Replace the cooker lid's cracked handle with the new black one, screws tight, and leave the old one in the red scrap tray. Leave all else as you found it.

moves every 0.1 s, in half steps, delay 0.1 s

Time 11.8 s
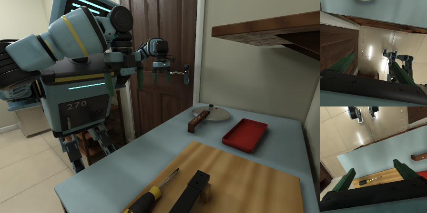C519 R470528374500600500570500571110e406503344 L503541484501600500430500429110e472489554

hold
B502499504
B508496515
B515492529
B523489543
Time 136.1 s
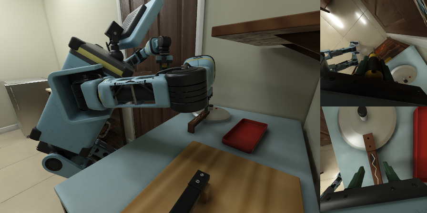C519 R550566419515597520579501439054e516519336 L508532508499600498600501491033e459498564

hold
hold
R503514501
R506528504
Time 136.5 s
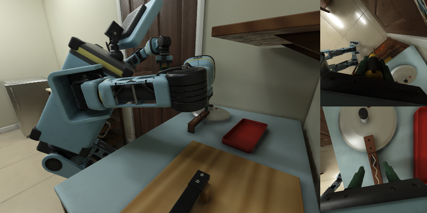C519 R550566420515597521579500439054e516519337 L508532508499600498600501491033e459498564

R507536505
R505536506501500497500
R505530506
R504526504
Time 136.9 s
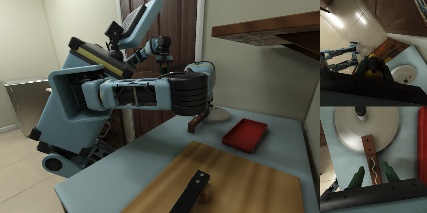C519 R552573421516596521579500439054e517522338 L508532508499600498600501491033e459498564

R504522504
R502518504
R501510502
hold
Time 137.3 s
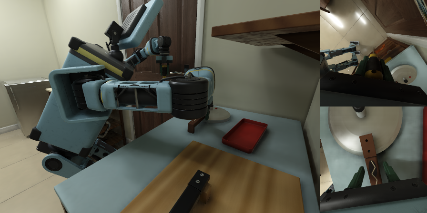C519 R552578422516596521579500439054e518525338 L508532508499600498600501491033e459498564

hold
R500500500500500500460
R500500500500500500460
R500500500500500500460
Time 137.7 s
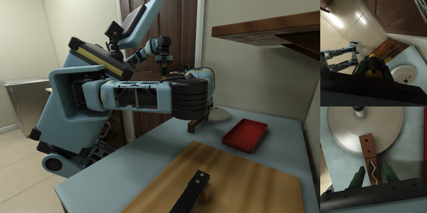C519 R552579422517596521579500439044e518525339 L508532508499600498600501491033e459498564

R500500500500500500463
hold
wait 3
R500482500
R504462498
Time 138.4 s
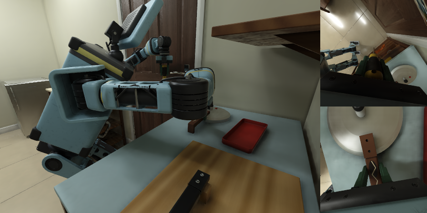C519 R552579422517596521579500439031e518525339 L508532508499600498600501491033e459498564

R519450488496502502500e499470503
R537452475496504504500e498472501
R558470460494506505500e500480504
R576492446492508506500
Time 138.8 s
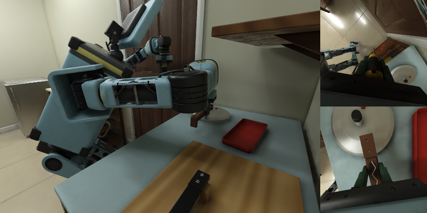C519 R556569420515597519578500438031e517520339 L508532508499600498600501491033e459498564

R583502443490508507500
R582504441491508509500
R583502443490510507500
R581504444492510506500
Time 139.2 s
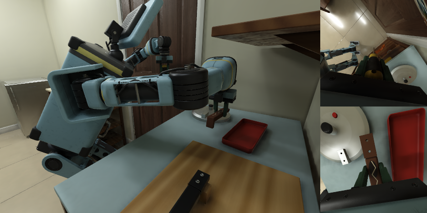C519 R574569408510599513574501433031e519520342 L508532508499600498600501491033e459498564

R578514445491508504500
R575524449491506504500
R558536460495504503500
R539544471496504502500
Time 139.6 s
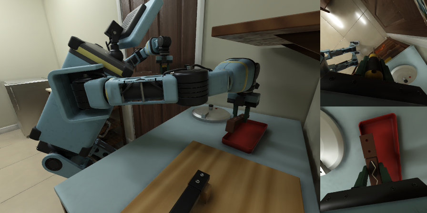C519 R591572396506600506570501429031e522521353 L508532508499600498600501491033e459498564

R521540485
R507532496497500499500
R502518499
hold
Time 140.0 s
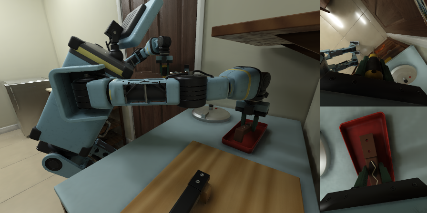C519 R596579392505600505569500428031e523525358 L508532508499600498600501491033e459498564

hold
hold
R498502501
R498508501
R500510500
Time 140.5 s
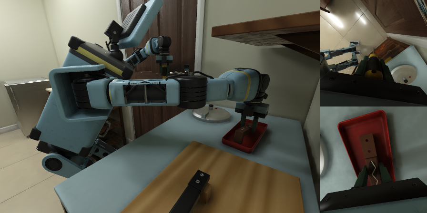C519 R596581392505600504569500428031e523526358 L508532508499600498600501491033e459498564

R501510502502500499500
R499510503
R500500500
R499498498
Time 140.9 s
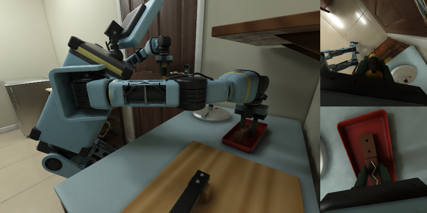C519 R596583392506600506569500428031e523527358 L508532508499600498600501491033e459498564

hold
hold
hold
hold
R500500500498500501523
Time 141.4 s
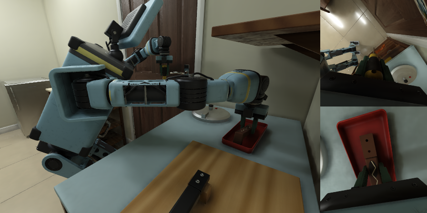C519 R596582392506600505569500428031e523527358 L508532508499600498600501491033e459498564

R499500498
hold
hold
hold
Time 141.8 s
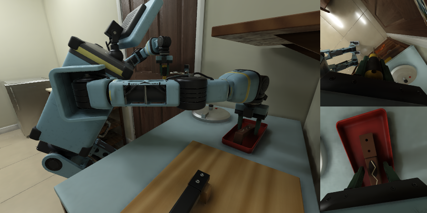C519 R596582392505600505569500428054e523527358 L508532508499600498600501491033e459498564

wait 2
R500488500
R500468500
R488448495
R471436483500498500500
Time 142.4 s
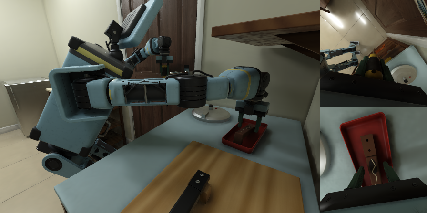C519 R596578392505600505569500428054e523525358 L508532508499600498600501491033e459498564

R451448469
R430474459501498502500
R416494453499498503500
R409498447499496503500
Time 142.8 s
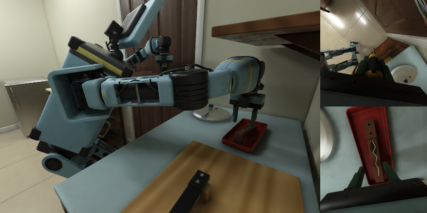C519 R584569385505600504570499429054e519520342 L508532508499600498600501491033e459498564

R405498445499496503500
R403496445499496503500
R404496443e439498419
R408498437497498504500e432498422
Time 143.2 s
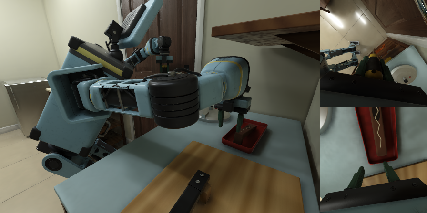C519 R566568374505600503572499431054e507521321 L508532508499600498600501491033e459498564

R412498432498496505500e428502428
R416496430
R417496428499496503500
R417496428
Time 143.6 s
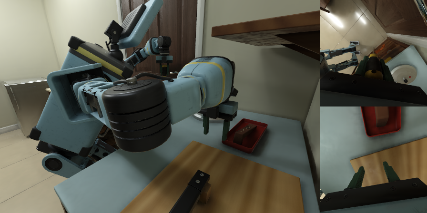C519 R544568358503600503574499432054e491521304 L508532508499600498600501491033e459497564

R417494428499496503500
R416494426497496504500
R416494426
R419496424499498503500
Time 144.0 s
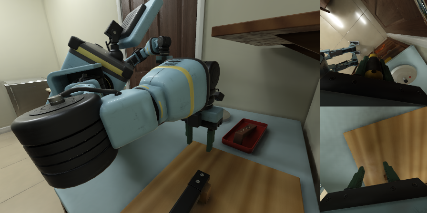C519 R526566342503600501576499434054e471524293 L508532508499600498600501491033e459498564

R432494418499496503500
R457492405497496504500
R482492402497496504500e443516493 Le500500500
R498494407
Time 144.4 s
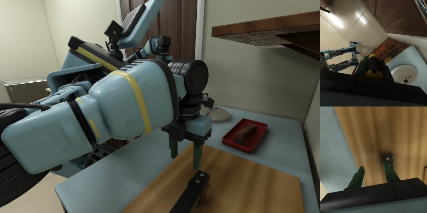C519 R514565326502600501577499436054e449527287 L508532508499600498600501491033e459498564

R505494421499498503500
R504496445
R502496468498498501500
R502498486
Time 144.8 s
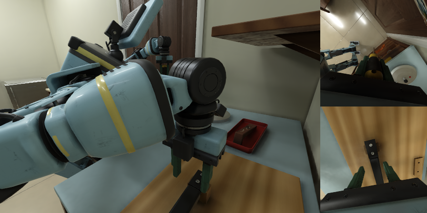C519 R514564310500600500578501438054e443528287 L508532508499600498600501491033e459498564

hold
hold
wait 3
R501502502
hold
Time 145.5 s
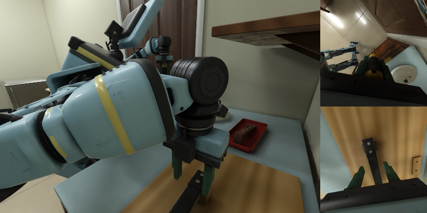C519 R514564308500600500578500438054e443528287 L508532508499600498600501491033e459498564

hold
hold
R498514501
R498528501
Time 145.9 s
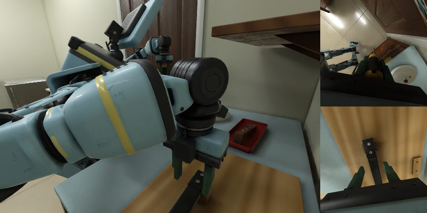C519 R514564308500600500578500438054e443528287 L508532508499600498600501491033e459498564

R498532501
R500530500501502497500
R500528500
R500526500500500500500
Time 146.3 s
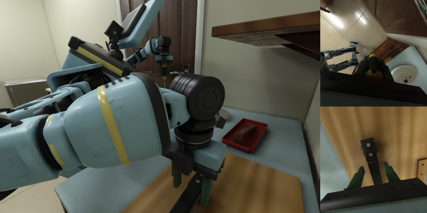C519 R514570308500600500578500438054e441528287 L508532508499600498600501491033e459498564

R500522500
R500518500
R500510500
hold
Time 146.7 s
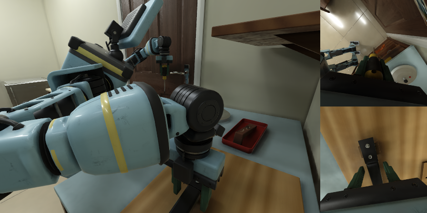C519 R514575308500600500578500438054e441528287 L508532508499600498600501491033e459498564

hold
R500500500500500500460
R500500500500500500460
R500500500500500500460
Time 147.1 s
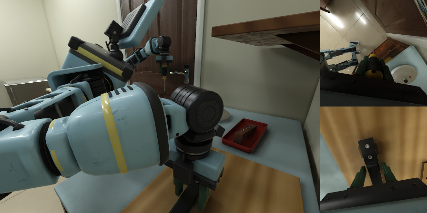C519 R514576308500600500578500438037e441528287 L508532508499600498600501491033e459498564

R500500500500500500468
hold
hold
R500480500
R498460505
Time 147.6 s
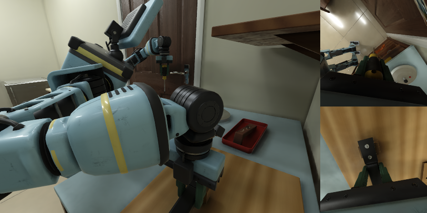C519 R514575308500600500578500438031e441528287 L508532508499600498600501491033e459498564

R496458531e513502498
R496466563e524500499
R496480585e533496499
R496494594e541492502
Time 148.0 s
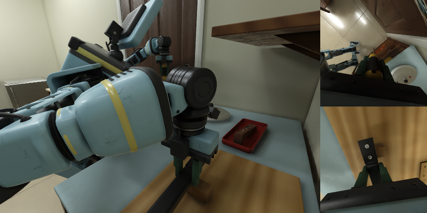C519 R513568315500600500578500438031e444528287 L508532508499600498600501491033e459498564

R497500597e552490505
R503500599
R511502597
R518502598
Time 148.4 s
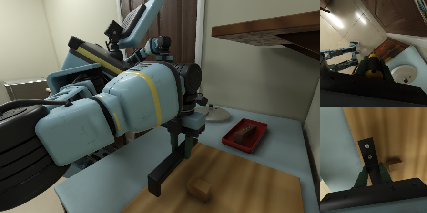C519 R513567339500600499578499437031e455526288 L508532508499600498600501491033e459498564

R523502596
R527502594e592480537 Le500500500
R529502593502498499500
R531500594
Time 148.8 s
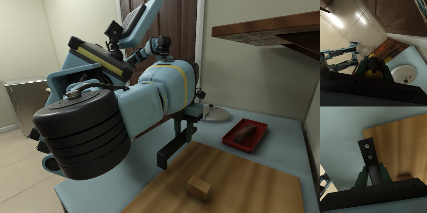C519 R519568360500600500578500438031e475523295 L508532508499600498600501491033e459498564

R530502595
R529502593
R529502593e580486570
R529502593e573484575
